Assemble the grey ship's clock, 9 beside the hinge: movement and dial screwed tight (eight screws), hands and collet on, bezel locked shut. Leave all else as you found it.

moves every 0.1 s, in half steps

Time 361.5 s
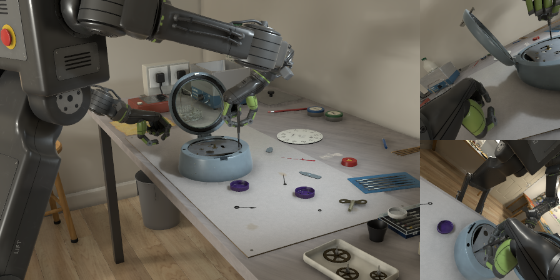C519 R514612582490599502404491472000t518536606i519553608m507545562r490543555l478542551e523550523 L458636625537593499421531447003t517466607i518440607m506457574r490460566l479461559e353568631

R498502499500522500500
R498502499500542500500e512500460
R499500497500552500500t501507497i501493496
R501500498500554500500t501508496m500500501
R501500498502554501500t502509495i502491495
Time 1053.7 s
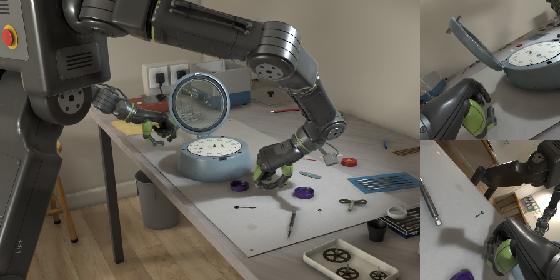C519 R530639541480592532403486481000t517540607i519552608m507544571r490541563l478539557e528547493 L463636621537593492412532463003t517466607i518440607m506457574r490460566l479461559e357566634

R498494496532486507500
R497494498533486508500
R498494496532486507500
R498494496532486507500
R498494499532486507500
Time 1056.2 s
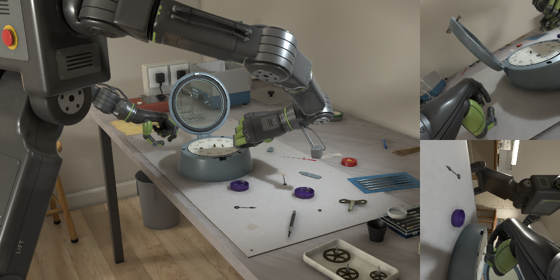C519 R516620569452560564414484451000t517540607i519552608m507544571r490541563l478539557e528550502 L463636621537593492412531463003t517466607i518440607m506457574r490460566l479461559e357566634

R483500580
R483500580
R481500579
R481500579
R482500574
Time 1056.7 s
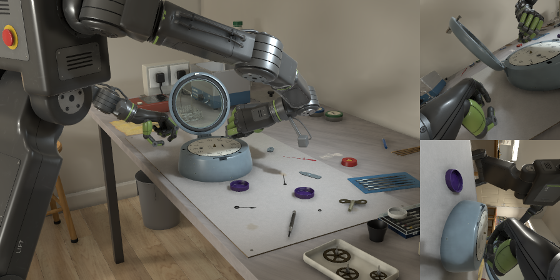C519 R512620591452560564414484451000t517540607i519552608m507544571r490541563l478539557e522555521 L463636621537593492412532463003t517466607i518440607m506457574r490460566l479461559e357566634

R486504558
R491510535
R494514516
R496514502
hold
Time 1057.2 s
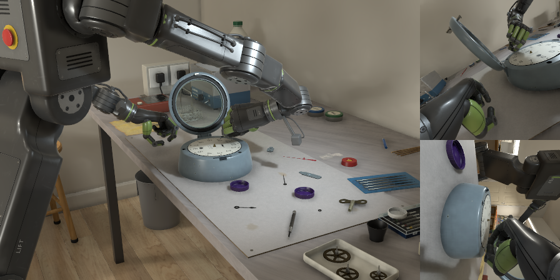C519 R510624600452560564414484451000t517540607i519552608m507544571r490541563l478539557e515559533 L463636621537593492413532463003t517466607i518440607m506457574r490460566l479461559e357566634

R499500497
hold
hold
hold
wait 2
R499498497
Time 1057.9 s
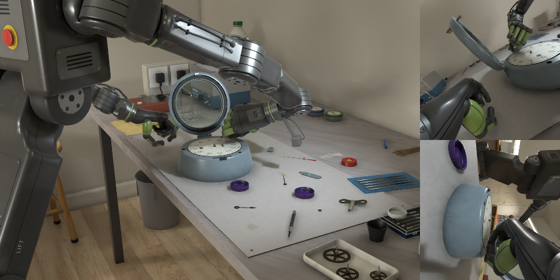C519 R510624600452560565414484451000t517540607i519552608m507544571r490541563l478539557e515559534 L463636621537593492413532463003t517466607i518440607m506457574r490460566l479461559e357566634

R499500497
R499502497
hold
R499500497
R498498496
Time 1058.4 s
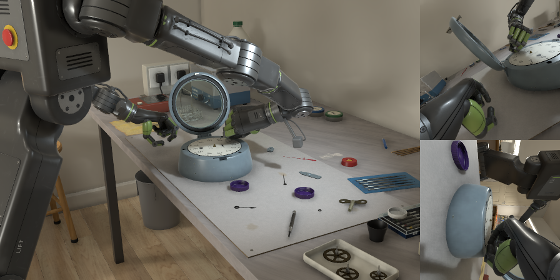C519 R511625600452560565414484451000t517540607i519552608m507544571r490541563l478539557e514560535 L463636621537593492413532463003t517466607i518440607m506457574r490460566l479461559e357566634

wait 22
R498498496
hold
hold
hold
hold
hold
hold
hold
hold
hold
hold
R498496499
hold
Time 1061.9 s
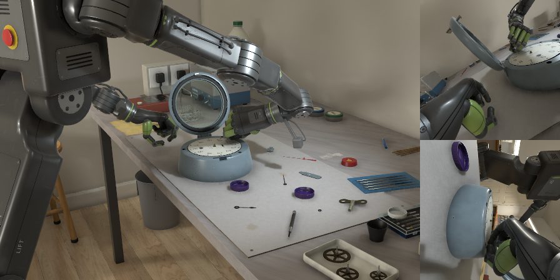C519 R511625600452560565414484451000t517540607i519552608m507544571r490541563l478539557e514560535 L463636621537593492413532463003t517466607i518440607m506457574r490460566l479461559e357566634

hold
hold
hold
hold
hold
hold
hold
R497498498
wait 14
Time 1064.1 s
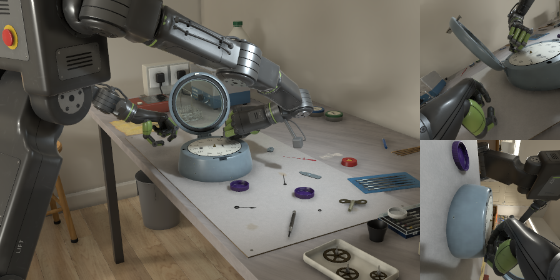C519 R511625600452560565414484451000t517540607i519552608m507544571r490541563l478539557e514560535 L463636621537593492413532463003t517466607i518440607m506457574r490460566l479461559e357566634

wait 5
R498498496
hold
hold
R497496498
hold
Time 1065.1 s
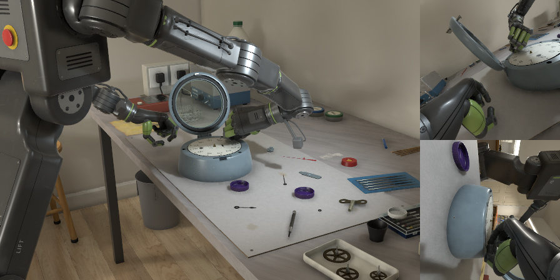C519 R511625600452560565414484451000t517540607i519552608m507544571r490541563l478539557e514560535 L463636621537593492413532463003t517466607i518440607m506457574r490460566l479461559e357566634

hold
hold
hold
hold
hold
hold
hold
hold
hold
R497498498
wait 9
R498498499
hold
hold
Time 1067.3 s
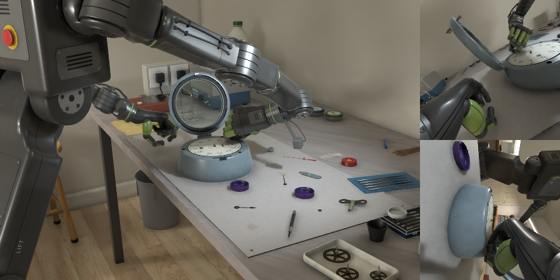C519 R511626600452560565414484451000t517540607i519552608m507544571r490541563l478539557e513560536 L463636621537593492413532463003t517466607i518440607m506457574r490460566l479461559e357566634

hold
hold
Rr500500501l501500501
Rt500499499i500501499m499500502r500500502
Rt500497500i499505500r500500502l500500502
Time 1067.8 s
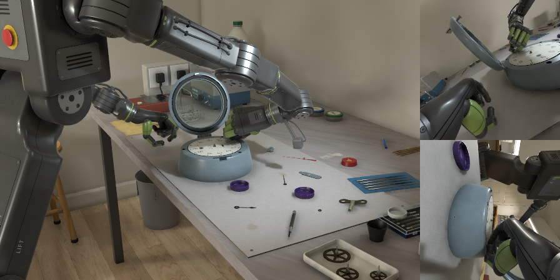C519 R511626600452560565414484451000t517539606i519552608m506544571r490541564l479539557e513560536 L463636621537593492413532463003t517466607i518440607m506457574r490460566l479461559e357566634

Rt500496500i499506500m500500502r500500502l500500502
Rm500500502
hold
hold
hold
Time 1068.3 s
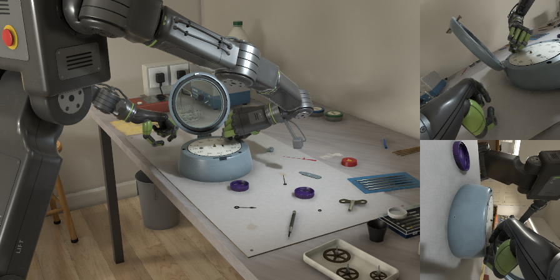C519 R511626600452560565414484451000t517536606i518558608m506544574r490541565l478539559e513560536 L463636621537593492413532463003t517466607i518440607m506457574r490460566l479461559e357566634

hold
hold
hold
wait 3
R498488496t501498500i500502500
R499482494498500499500t500494501i499506500
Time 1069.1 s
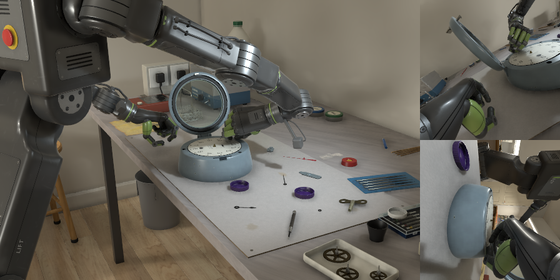C519 R511625600452560564414484451001t517535606i518558608m506544574r490541565l478539559e514560535 L463636621537593492413532463003t517466607i518440607m506457574r490460566l479461559e357566634

R503480481493506493500t500495501i499505500
R507480464484510487500t500497500
R513480451481514485500
R514482447478516483500e541448431
R514482447475518483500e532446437
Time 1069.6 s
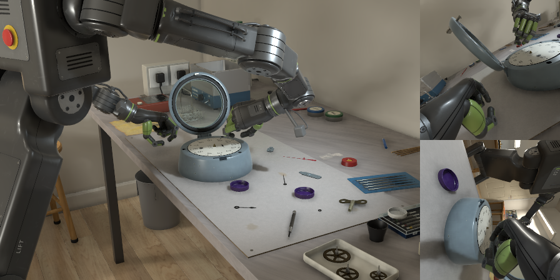C519 R514621590466573559408488462008t517531607i518563608m506544574r490541565l478539559e526549517 L463636621537593492413532463003t517466607i518440607m506457574r490460566l479461559e357566634

R514480447475518483500
R515484445475518483500
R516486443475518483500
R518490437474518488500
R522496428471518493500
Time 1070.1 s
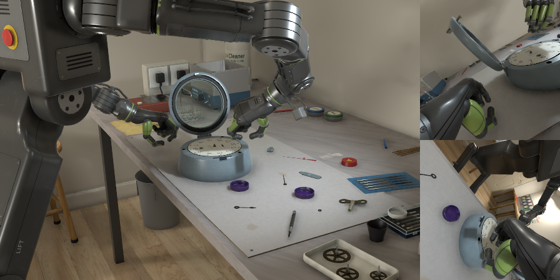C519 R520618574488589544402495481008t517531607i518563608m506544574r490541565l478539559e531537501 L463636621537593492413532463003t517466607i518440607m506457574r490460566l479461559e357566634

R524500425471520497500
R526502426469520499500
R527502424469520499500
R524502425471520497500
R526506421473518497500
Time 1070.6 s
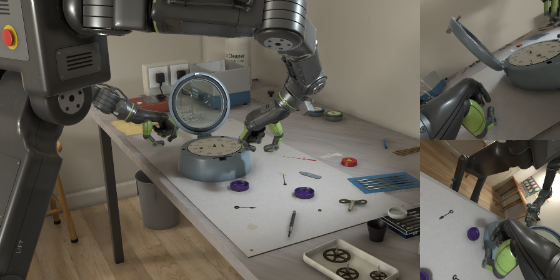C519 R528620553496598519400495502008t518531607i518563608m506544574r490541565l478539559e531532490 L463636621537593492412532463003t517466607i518440607m506457574r490460566l479461559e357566634

R528512415478516497500
R530520412484514499500e494496465
R529526409487514498500e493496467
R531526410488514499500
R529526409489512498500
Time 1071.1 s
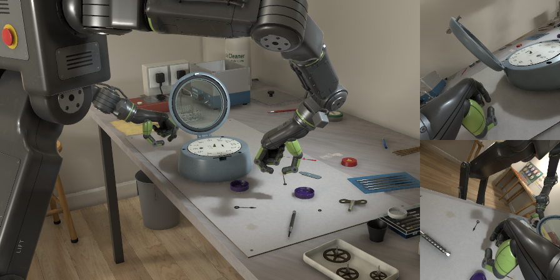C519 R536626528498600504401497517008t518531607i518563608m506544574r490541565l478539559e529531480 L463636621537593492412532463003t517466607i518440607m506457574r490460566l479461559e357566633

R527528412489510498500
R526530418491510499500
R520534441494508498500
R509538472496504499500
R501530496
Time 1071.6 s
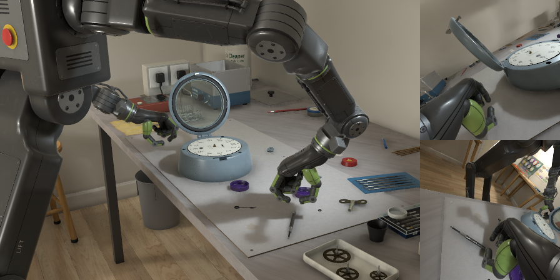C519 R542636510499600497403499525008t518531607i518563608m506544574r490541565l478539559e528535477 L463636621537593492412532463003t517466607i518440607m506457574r490460566l479461559e357566633

R497512501
R497500501
hold
hold
hold
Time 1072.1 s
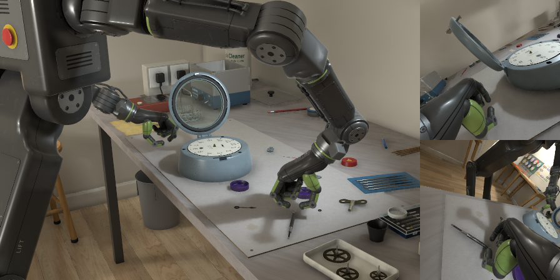C519 R543638510499600497403500525008t518531607i518563608m506544574r490541565l478539559e528536478 L463636621537593492412531463003t517466607i518440607m506457574r490460566l479461559e357566633

hold
hold
hold
hold
R497496501
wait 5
R495508497
R493520493
R494522494
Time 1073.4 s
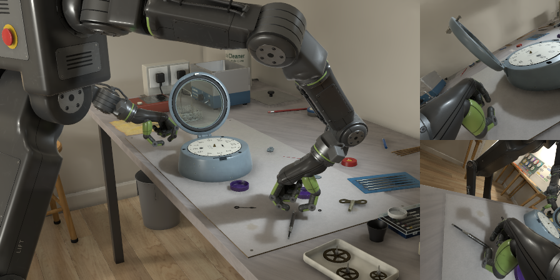C519 R542640509499600497403499525008t518531607i518563608m506544574r490541565l478539559e528538479 L463636621537593492412532463003t517466607i518440607m506457574r490460566l479461559e357566633

R497516498501502498500
R497508501
hold
hold
R497498498
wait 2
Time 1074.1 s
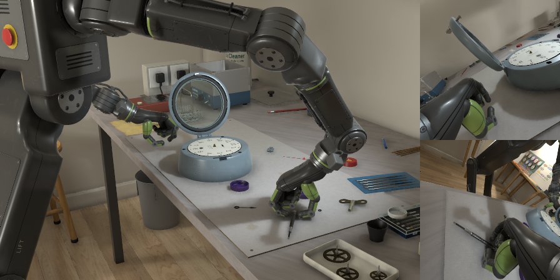C519 R542643509499600497403500526008t518531607i518563608m506544574r490541565l478539559e528539480 L463636621537593492412532463003t517466607i518440607m506457574r490460566l479461559e357566633

R498498499
R498500499
R497502501
hold
R498500499
R498500499
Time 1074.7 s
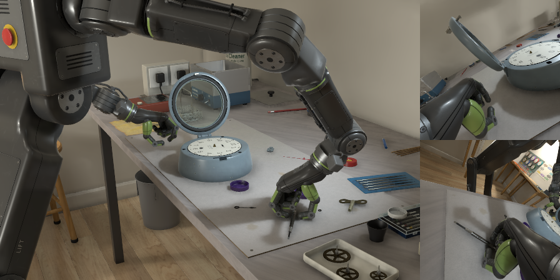C519 R542643509499600497403500526008t517531606i518563608m506544574r490541565l478539559e528540480 L463636621537593492412532463003t517466607i518440607m506457574r490460566l479461559e357566633

R498502499
R498498499
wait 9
R497500501i500501501
hold
hold
hold
R498500499501500503500
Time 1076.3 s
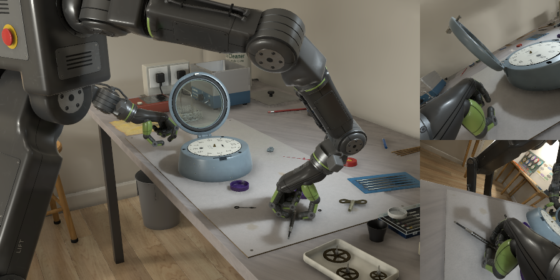C519 R542643509499600497403500526008t518530606i518563608m506544574r490541565l478539559e528540480 L463636621537593492412532463003t517466607i518440607m506457574r490460566l479461559e357566633

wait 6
R497498501
Ri499501501
hold
hold
Rt500505500i501495500
R497500501
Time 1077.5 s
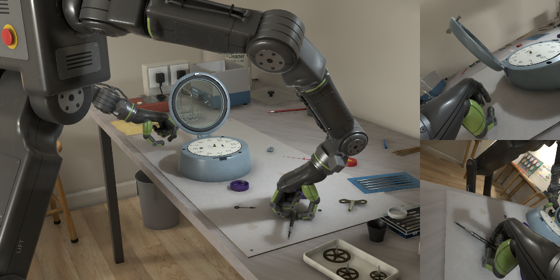C519 R542643509498600497403498526005t518533606i518561608m506544574r490541565l478539559e528540481 L463636621537593492412532463003t517466607i518440607m506457574r490460566l479461559e357566633

Ri501495500
Ri500495500
Rt500501500i500495500
Rt500497500i500495500
Ri501495500
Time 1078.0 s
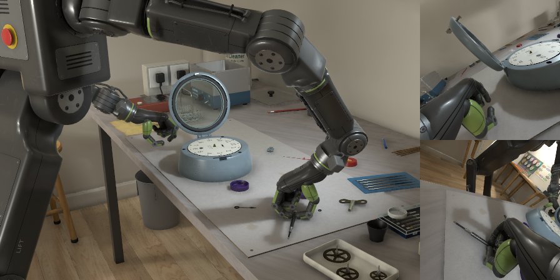C519 R542643509498600497403498526000t518534606i519555608m506544574r490541565l478539559e528540481 L463636621537593492413532463003t517466607i518440607m506457574r490460566l479461559e357566633

Rt500501499i500499499
Rt500505498i500498498m500500497r500500498l501500498
Rt500506498i500498498r500500497
Ri501497498m500500497l501500497
Ri501496499m500500497r500500497
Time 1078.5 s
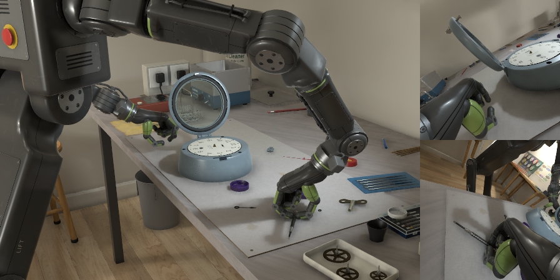C519 R542644509498600497403499526000t517536605i519554607m506544571r490541563l479539557e528541481 L463636621537593492412532463003t517466607i518440607m506457574r490460566l479461559e357566633

Rt501504498m500500497r500500497l501500498
Rm500500497l500500498
Rt500505498i500495498m500500497r500500497l500500498
hold
Rm500500497r500501497l500501498
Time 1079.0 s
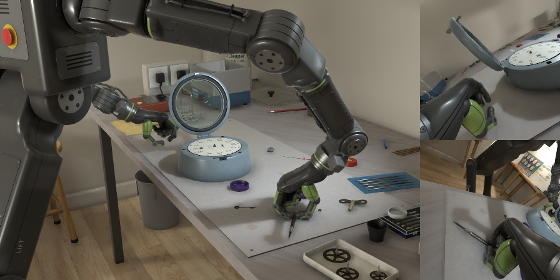C519 R542643509498600497403498526000t517536605i519553607m506544566r490540559l479539554e528540481 L463636621537593492412532463003t517466607i518440607m506457574r490460566l479461559e357566633

hold
hold
Rm500501498r500501499l500501499
hold
hold
Rr499501499l500501499
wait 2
R498498499501500498500
R497494501504500498500
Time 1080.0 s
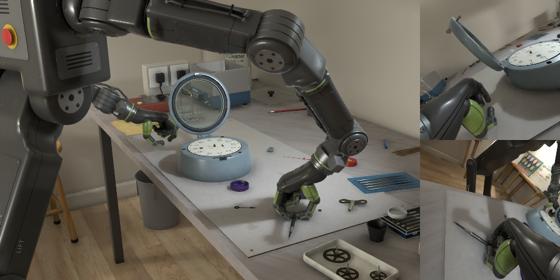C519 R542643509498600497403499526000t517536605i519553608m506545563r489543556l478542551e528540480 L463636621537593492412532463003t517466607i518440607m506457574r490460566l479461559e357566633

R497492501504500498500
R497490501504500498500
R497490501504500498500
R497490501506500499500
R497490501507500497500
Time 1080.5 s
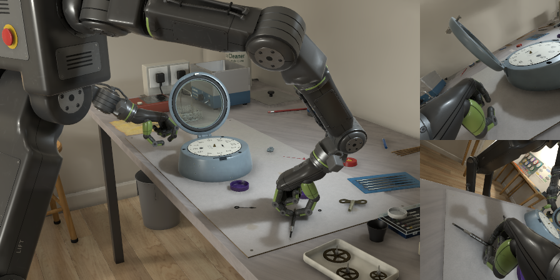C519 R542642510500600501403499526000t517536606i519553608m506545563r489543556l478542551e527539478 L463636621537593492412532463003t517466607i518440607m506457574r490460566l479461559e357566633

R498490499505500496500
R497488498507500497500
R497486498511500498500
R498486496511500498500
R498486496511500498500
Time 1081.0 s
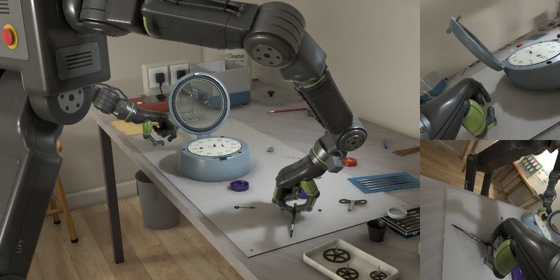C519 R542639509502600509403500526000t517536606i519553608m506545563r489543556l478542551e526536473 L463636621537593492412532463003t517466607i518440607m506457574r490460566l479461559e357566633

R497484498511500498500
R495484497512500496500
R497484498512500496500
R498486496511500498500
R497486498509500497500
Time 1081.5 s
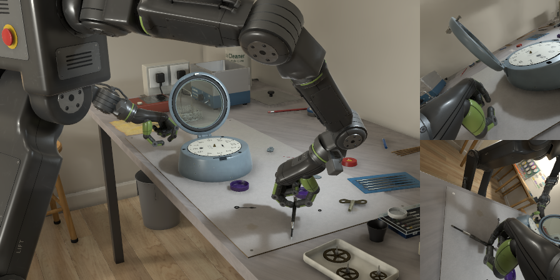C519 R542636509505598520403500526000t517536606i519553608m506545563r489543556l478542551e524534467 L463636621537593492412532463003t517466607i518440607m506457574r490460566l479461559e357566633

R497486498509500497500
R497486498511500498500
R496486495511500498500t501504499i501495496
R497490498
R498494499503500499500
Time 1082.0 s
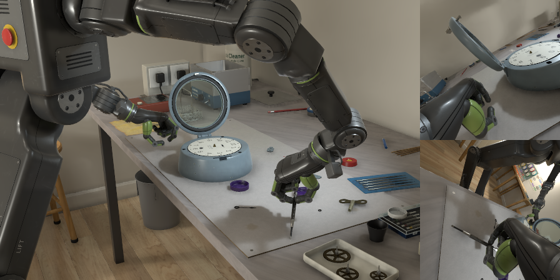C519 R542633509507596528403500525000t517536606i519553608m506545563r489543556l478542551e522532463 L463636621537593492412532463003t517466607i518440607m506457574r490460566l479461559e357566633

hold
hold
R492476526511508495500
R489454553523518491500
R487446563527520489500
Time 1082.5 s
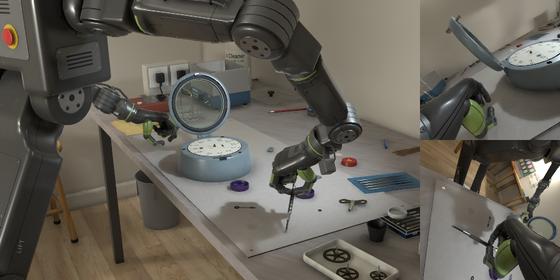C519 R541628515512593536405500532000t518536606i519553607m506545563r489543556l478542551e520530459 L463636621537593492412531463003t517466607i518440607m506457574r490460566l479461559e357566633

R487446563528520487500
R487448563529520488500
R488450562529520488500
R483452561526520486500
R477456559526518483500
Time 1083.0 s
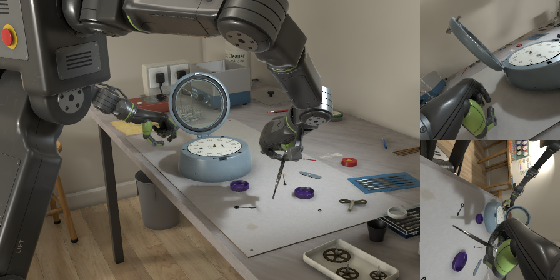C519 R539614533531578554413501549000t518536606i519553607m506545563r489543556l478542551e515525451 L463636621537593492412531463003t517466607i518440607m506457574r490460566l479461559e357566633

R476458558526518483500
R475460555526520483500
R476464551523518484500
R479466546520516484500
R483472539517514485500
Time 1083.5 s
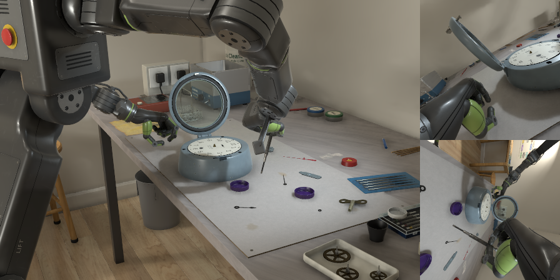C519 R534604548552560561423501564000t518536606i519553607m506545563r489543556l478542551e513525448 L463636621537593492412532463003t517466607i518440607m506457574r490460566l479461559e357566633

R487480530512510489500e495520497 Le500500500
R488482526510506492500e497518498
R487484523510506492500e501512503
R487486520510506492500e508504510
R487484523510506492500e515496517
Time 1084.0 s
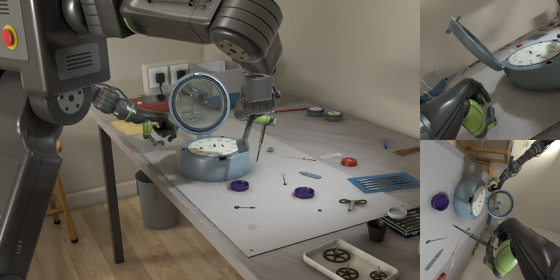C519 R531599555561549563428500569000t518536606i519553607m506545563r489543556l478542551e513529449 L463636621537593492412532463003t517466607i518440607m506457574r490460566l479461559e357566634

R484488528511508491500e525490531
R482492531511512488500
R483492532509514487500
R479494539511514483500e540498570
R471494550516516479500e547516596
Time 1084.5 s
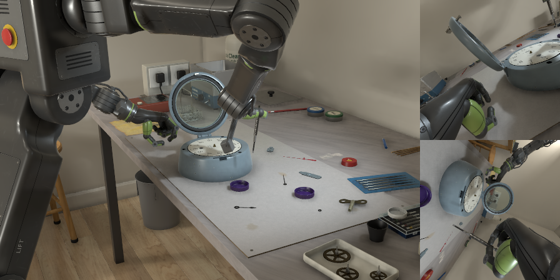C519 R527597564572535560436500576000t518536606i519553607m506545563r489543556l478542551e522527462 L463636621537593492412531463003t517466607i518440607m506457574r490460566l479461559e357566633

R463496559517518478500e544536611
R461496563518520476500e531558612
R466502552514518478500e514566591
R479512527509512487500e502552554
R492514509e498530525
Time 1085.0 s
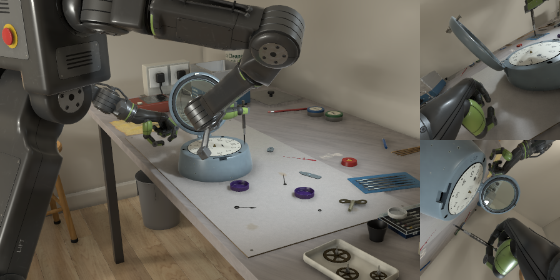C519 R520598577585514551448500586000t518536606i519553607m506545563r489543556l478542551e529540487 L463636621537593492413532463003t517466607i518440607m506457574r490460566l479461559e357566633

R496506502
R500498500501500498500
hold
hold
hold
hold
